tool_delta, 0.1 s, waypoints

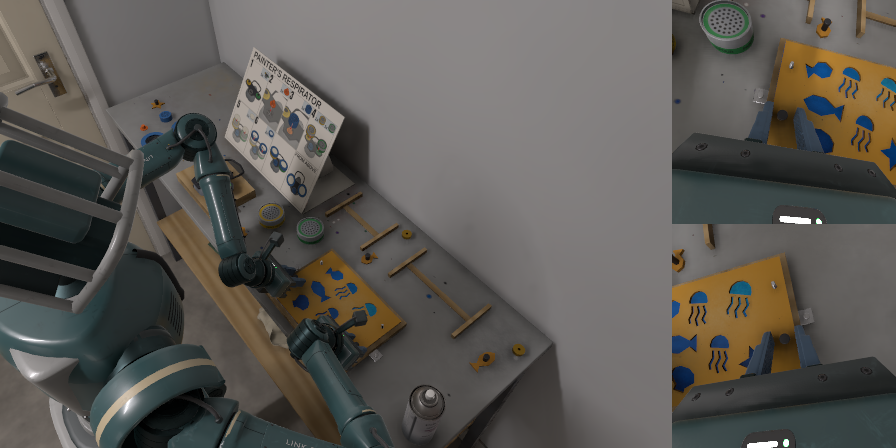R 40 1012 505, 45 82 36, 61 0 -79, 30. L -102 1011 683, 51 75 42, 63 2 -78, 30. Base. Camera 1049, 0 77 64, 100 0 0

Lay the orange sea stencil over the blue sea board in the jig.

R508498491500500499500 L508498491499499500500 B501499500
